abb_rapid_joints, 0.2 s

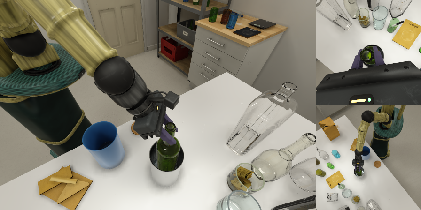R joints 39 40 19 104 27 7 -53, 631 -215 1080, 57 0 -82, -1 -100 0, 29. Torso joints 794. Camera 635 -434 1439, -13 66 -74, 98 19 0
MoveAbsJ [39.0,39.7,18.8,103.6,27.1,7.5,-53.3], vmax, fine, tool0;
g_MoveTo 28.9;
Set_torso [793.6];

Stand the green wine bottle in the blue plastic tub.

MoveAbsJ [38.4,37.6,17.8,103.5,27.0,9.3,-52.4], vmax, fine, tool0;
g_MoveTo 0.0;
